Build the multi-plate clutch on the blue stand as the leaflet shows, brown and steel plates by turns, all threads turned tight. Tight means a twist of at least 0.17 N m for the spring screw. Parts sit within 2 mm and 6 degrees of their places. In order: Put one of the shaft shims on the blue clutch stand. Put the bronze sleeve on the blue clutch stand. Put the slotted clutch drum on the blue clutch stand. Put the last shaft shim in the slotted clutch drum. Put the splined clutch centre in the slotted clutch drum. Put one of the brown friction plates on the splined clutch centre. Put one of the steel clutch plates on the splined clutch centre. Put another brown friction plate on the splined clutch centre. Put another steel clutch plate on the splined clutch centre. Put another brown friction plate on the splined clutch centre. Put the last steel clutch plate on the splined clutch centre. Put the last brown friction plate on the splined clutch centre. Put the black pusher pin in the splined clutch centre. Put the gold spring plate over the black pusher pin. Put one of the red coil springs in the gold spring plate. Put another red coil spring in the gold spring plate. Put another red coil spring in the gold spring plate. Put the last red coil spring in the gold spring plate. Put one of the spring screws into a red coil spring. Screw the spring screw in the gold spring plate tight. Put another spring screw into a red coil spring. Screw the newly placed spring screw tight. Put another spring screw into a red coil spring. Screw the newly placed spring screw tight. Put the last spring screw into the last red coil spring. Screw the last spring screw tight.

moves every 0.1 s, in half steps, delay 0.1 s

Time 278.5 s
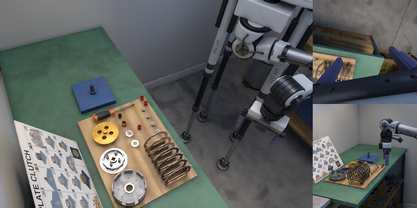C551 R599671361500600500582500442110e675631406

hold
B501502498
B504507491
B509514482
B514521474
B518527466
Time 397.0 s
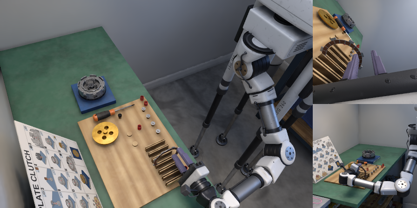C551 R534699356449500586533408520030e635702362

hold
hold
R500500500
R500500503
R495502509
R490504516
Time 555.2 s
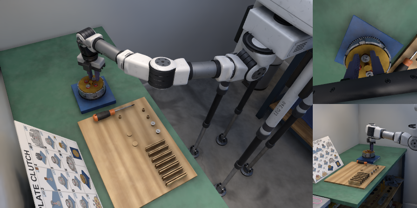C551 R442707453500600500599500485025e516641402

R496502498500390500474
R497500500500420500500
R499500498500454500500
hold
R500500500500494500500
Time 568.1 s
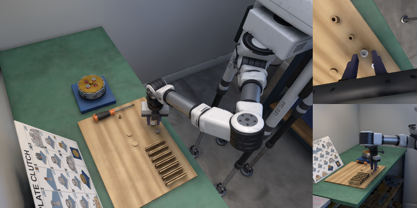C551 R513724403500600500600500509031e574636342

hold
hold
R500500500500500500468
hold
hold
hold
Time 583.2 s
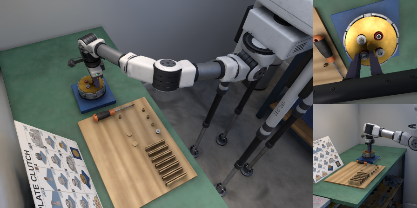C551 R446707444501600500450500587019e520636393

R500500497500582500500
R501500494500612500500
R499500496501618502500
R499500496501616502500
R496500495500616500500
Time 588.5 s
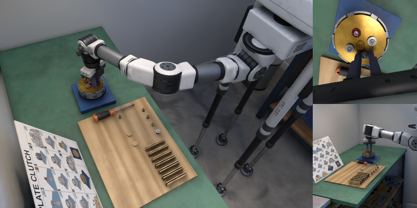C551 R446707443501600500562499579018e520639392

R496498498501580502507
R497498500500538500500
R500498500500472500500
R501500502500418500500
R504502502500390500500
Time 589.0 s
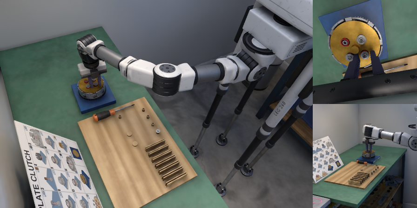C551 R446707443501600501582499557025e520639392

R504500505499384498500
R504500505499382498500
R502500506500384500500
R501500504500384500500
R498500504500390500474
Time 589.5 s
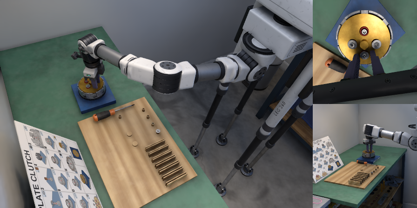C551 R446707444501600501504499600025e520637392

R498500504499420498500
R500500500499462498500
R500500497500526500500
R499500496501582502500
R499500496501610502500
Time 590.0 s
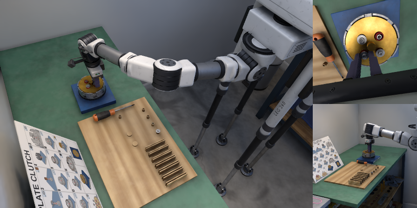C551 R446707444501600500465500593018e520636393

R499500496500616500500
R499500496500618500500
R496500495501618502500
R496500495501616502500
R495500497501610502510
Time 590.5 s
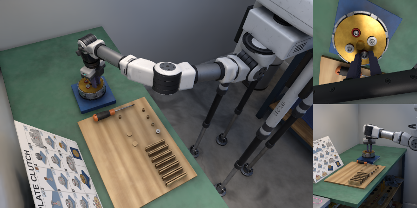C551 R446707443501600500554499584018e520639392

R496498498500580500507
R497498500500538500500
R500498500500472500500
R504500502500418500500
R504502502500390500500
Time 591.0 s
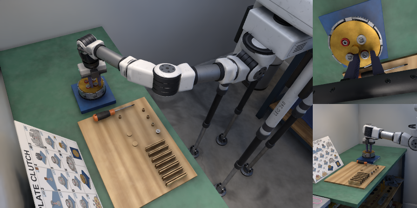C551 R446707443501600500587499550025e520640392

R503502503500384500500
R501500504500382500500
R502500506499384498500
R502500506499384498500
R499500506500390500474
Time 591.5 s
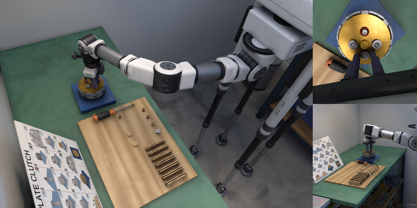C551 R446707444501600500494500600025e520637393

R497500503500420500500
R500500500500454500500
R500500500500480500500
hold
hold
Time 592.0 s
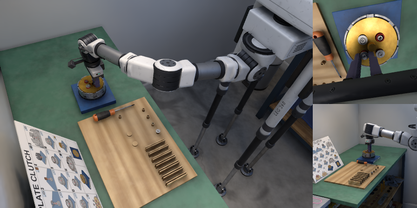C551 R446707444501600501446500584019e520636393

hold
hold
R502500499500546500500
R502500496500592500500
R501500494500616500500
R501500494500616500500
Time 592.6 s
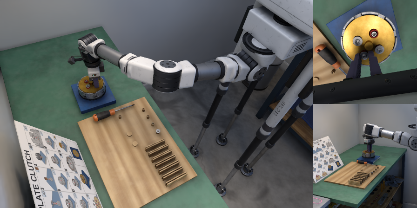C551 R446707444501600500494500600018e520637393

R499500496500616500500
R499500496501616502500
R496498495501616502500
R496498495500612500510
R497498497500580500507
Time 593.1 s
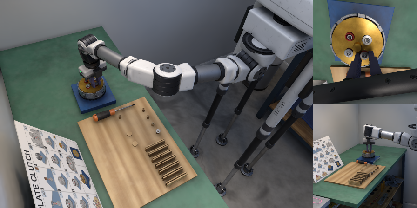C551 R446708443501600501582499557018e520640392

R499498498500538500500
R500498500500472500500
R503498500500418500500
R503498500498388501500
R501498502499384498500
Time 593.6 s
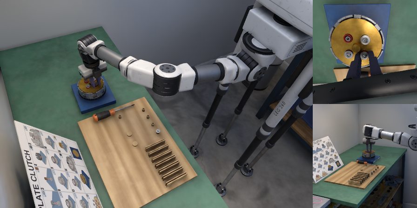C551 R446708443501600501570499572018e520640392

R503500503499382498500
R502502506500384500500
R501500504500384500500
R499500506500390500474
R498500504500420500500
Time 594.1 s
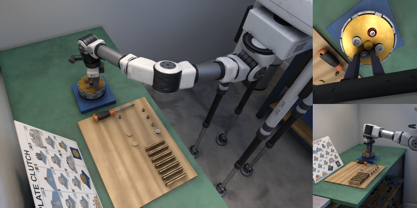C551 R446707444501600501465500594019e520637393

R498500501500462500500
R500500497500526500500
R502500496500582500500
R501500494500612500500
R499500496500616500500
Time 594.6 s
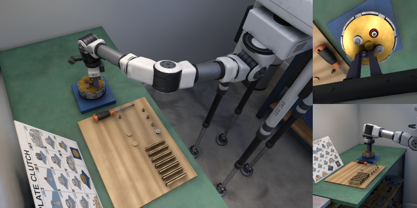C551 R446707444501600500484500599018e520637393

R499500496500616500500
R496500495500616500500
R496500495501616502500
R496500495501610502510
R496500498500580500507
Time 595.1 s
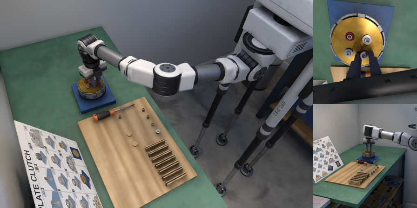C551 R446707443501600501577499564018e520640392

R497500500500538500500
R500500500498474501500
R501500502498418501500
R503500503500388500500
R504500505500384500500
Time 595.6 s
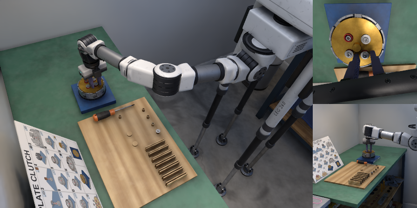C551 R446707443500600500561500579025e520639392

R504500505500384500500
R502500506500384500500
R501500504500382500500
R498500504500390500474
R497500503500420500500
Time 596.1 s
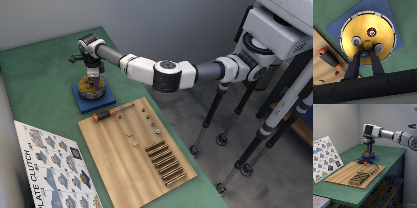C551 R446707444500600500465500594025e520637393

R498500501500462500500
R502500499500526500500
R502500496500582500500
R502500496500612500500
R501500494500618500500
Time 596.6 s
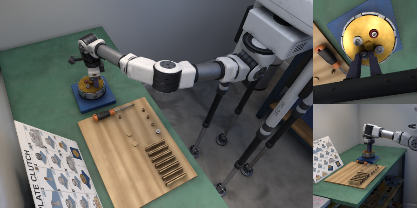C551 R446707444500600500494500600018e520637392

R499500496500616500500
R499500496500616500500
R496500495500616500500
R496498495500610500510
R497498497500580500507
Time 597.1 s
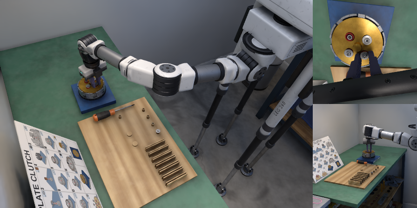C551 R446708443501600500577499564018e520640392

R497498497500538500500
R502498499500474500500
R503500503500418500500
R503500503500388500500
R503500503500384500500
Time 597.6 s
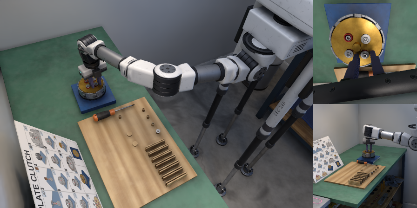C551 R446707443501600500561499579025e520639392

R504500505500384500500
R502502506499384498500
R499502506499384498500
R498500504500390500474
R500498503500418500500e501484504
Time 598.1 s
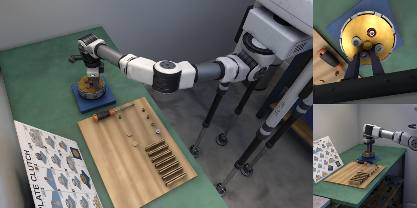C551 R446708444501600500465500594025e520637393

R500498500500454500500
R500500500500482500500
hold
hold
R500500500500500500500
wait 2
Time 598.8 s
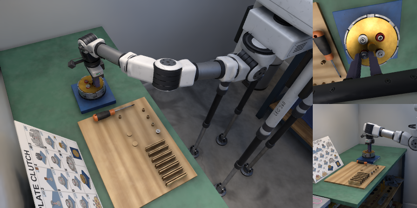C551 R446707444501600500446500584018e520635393

R500500497500546500500
R500500497500592500500
R501500494500614500500
R499500496501616502500
R499500496501616502500
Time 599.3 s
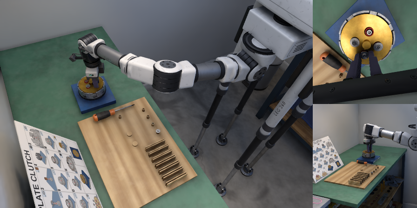C551 R446707443501600500505500600018e520637393

R497500497500616500500
R496500495500616500500
R496500495500612500510
R496500498500580500507
R497500500500538500500
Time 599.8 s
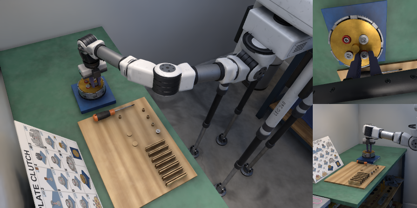C551 R446707443501600500589499546019e520640392

R500500500500472500500
R504500502500418500500
R504500502500390500500
R503500503500384500500
R501500504500384500500
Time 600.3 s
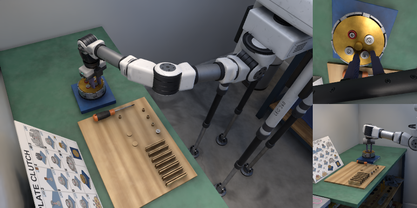C551 R446707443501600500544499590025e520638392

R502500506500384500500
R502500506500384500500
R499500506500388500474
R498500504500418500500
hold
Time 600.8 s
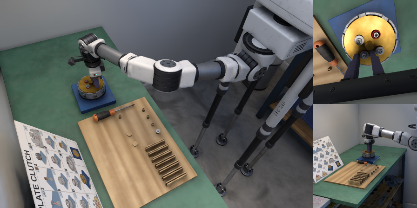C551 R446707444500600500453500588025e520636393

R500500497500528500500
R502500496500582500500
R501500494500610500500
R499500496500616500500
R499500496500616500500
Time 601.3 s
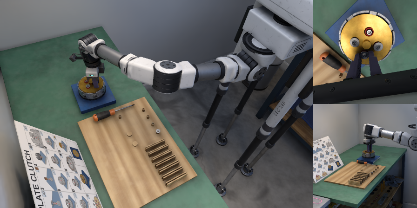C551 R446707443501600500515500599018e520638392

R496500495500616500500
R496500495500618500500
R495500497501612502510
R496500498501580502507
R497500500500538500500
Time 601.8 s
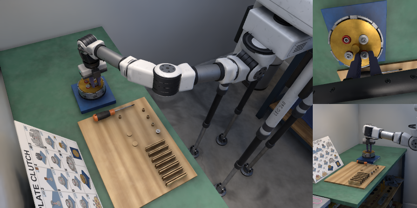C551 R446707443501600501589499546018e520640392

R500500500500472500500
R501500502500416500500
R504500502500388500500
R504500505499384498500
R503500503499384498500
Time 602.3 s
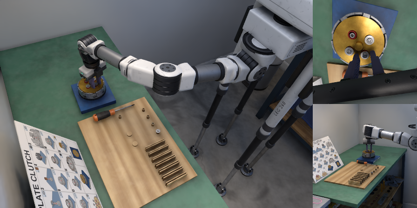C551 R446707443501600501544499590025e520639392

R501500504500384500500
R501500504500384500500
R499500506500390500474
R498500504500420500500
R500500500500462500500
